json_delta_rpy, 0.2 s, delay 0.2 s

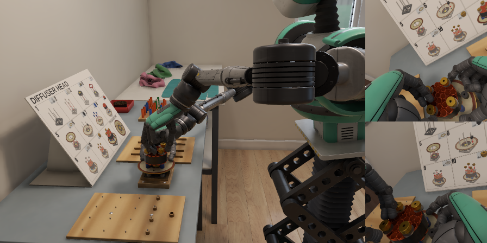R 526 92 878, 2 86 -51, 100 -2 2, 47, tips 18 5 124, 15 89 125, 6 44 74, -10 40 66, -21 39 59. L 505 137 931, -1 0 -100, -99 -16 1, 21, tips 15 -29 125, 24 -64 125, 7 -65 125, -10 -40 66, -21 -39 59. Base. Camera 375 927 1296, 8 -94 -34, -100 -8 -2

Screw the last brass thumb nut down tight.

{"left": {"position": {"x": -0.6, "y": 0.1, "z": -0.3}, "rotation": {"roll": 0.1, "pitch": -0.4, "yaw": 25.5}, "grip": 0.21}}
